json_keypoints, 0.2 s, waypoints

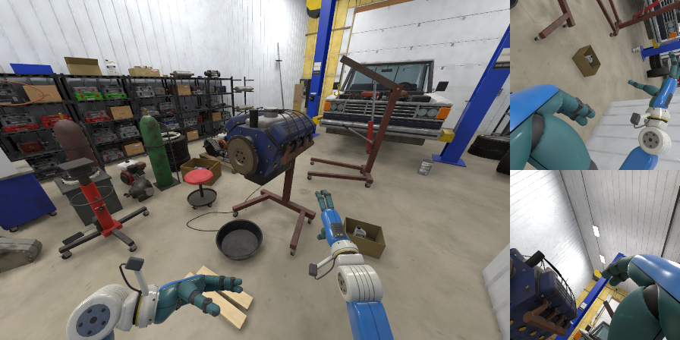R 589 -220 1146, 88 0 -47, 47 0 88, 96, tips 15 -27 114, 21 121 115, 4 122 116. L 341 55 1151, -23 -97 12, -72 25 64, 96, tips 15 12 123, 21 -106 124, 4 -106 125. Base. Head 0 27. Camera 143 -4 1545, 89 0 -45, 0 -100 0
{"right": {"points": [483.3, -219.4, 1202.3, 561.8, -219.4, 1094.6, 616.5, -219.6, 1196.9], "thumb": [15.1, -27.2, 114.0], "index": [21.5, 120.6, 114.6], "middle": [4.1, 121.5, 115.9]}, "left": {"points": [367.9, 170.8, 1136.5, 298.7, 69.2, 1187.9, 382.7, 40.4, 1113.3], "thumb": [15.1, 12.0, 123.1], "index": [21.2, -105.6, 124.2], "middle": [4.1, -106.2, 125.3]}, "base": [0.0, 0.0, 0.000], "head": [0.000, 0.471]}

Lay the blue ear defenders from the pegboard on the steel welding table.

{"right": {"points": [483.3, -218.0, 1202.3, 562.0, -218.5, 1094.7, 616.5, -218.2, 1197.2], "thumb": [15.2, -27.6, 113.6], "index": [21.7, 120.3, 114.5], "middle": [4.1, 122.3, 115.1]}, "left": {"points": [368.5, 171.9, 1137.0, 298.8, 70.3, 1187.8, 382.9, 41.5, 1113.3]}, "base": [41.4, 64.9, 0.112], "head": [0.000, 0.482]}
